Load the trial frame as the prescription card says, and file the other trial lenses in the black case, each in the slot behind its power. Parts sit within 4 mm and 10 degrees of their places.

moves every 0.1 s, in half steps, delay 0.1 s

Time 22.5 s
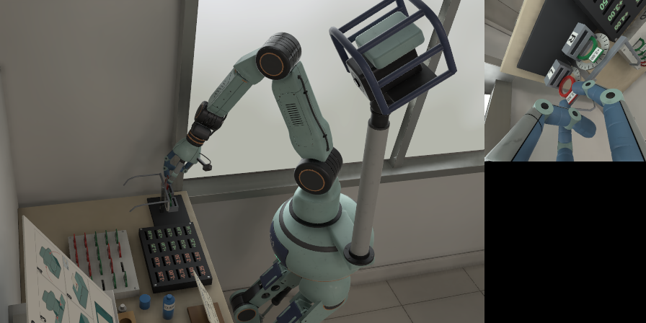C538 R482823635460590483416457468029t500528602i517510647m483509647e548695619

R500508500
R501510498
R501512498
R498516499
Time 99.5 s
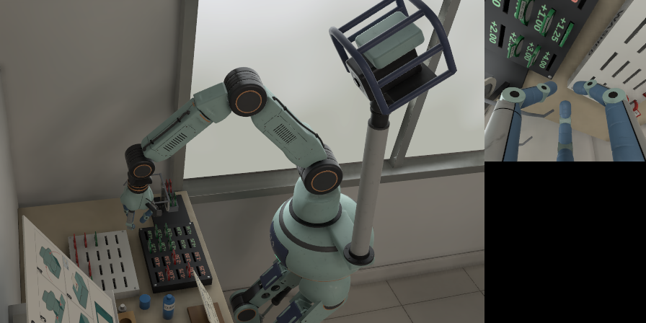C538 R454828586496599511405500470026t500478646i518511647m482510646e523716593

R400506471487500496500
R412510475489500496500
R438516483492498498500
R468520490496498501500
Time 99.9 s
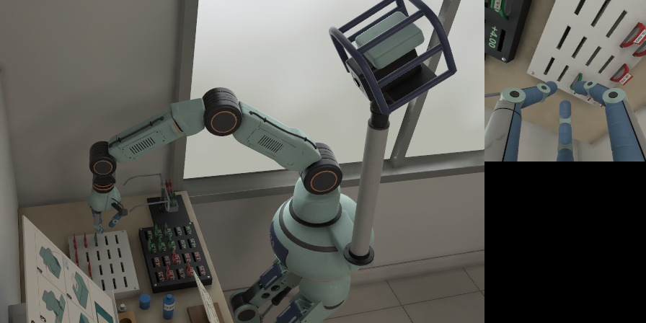C538 R434830580500600502405501469026t500478646i518511647m482510646e511733592

R487512496497500501500
hold
hold
hold
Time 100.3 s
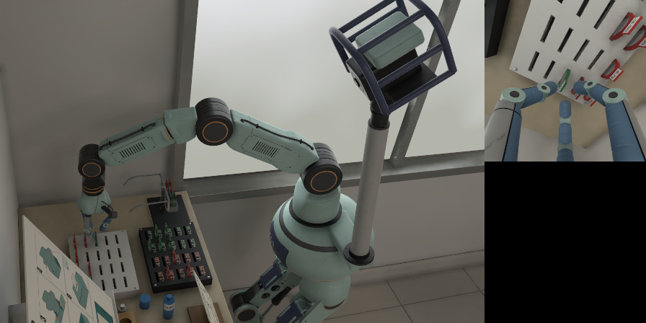C538 R431832579501600500405501469026t500478646i518511647m482510646e509736592

R500514500t500504500i496497500m504498500
R500526500499502502500
R500528500t500504500i495497500
R500522500t500504500i495497500m504498500
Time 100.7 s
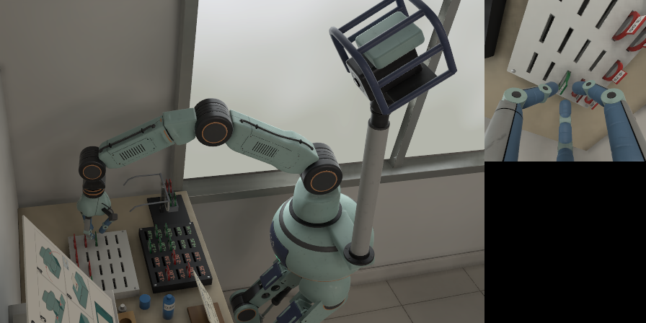C538 R431835579500600500405500470019t500482646i516509647m485509646e509737592

R500512500t500504500i495497500m504498500
Rt500504500i495497499m504498500
Rt500504500i495497499m504497500
Rt500504500i495497500m504497500
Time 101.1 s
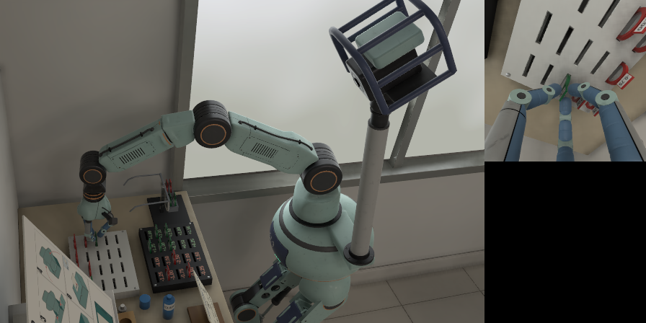C538 R431838579500600500405500470008t500487646i510505646m489506646e508738592

Rt500504500m504497500
R500498500t500499500i499500500m504497500
R500484500t500499500i501500500m505497500
R500464500t500506497i493495496m506496496
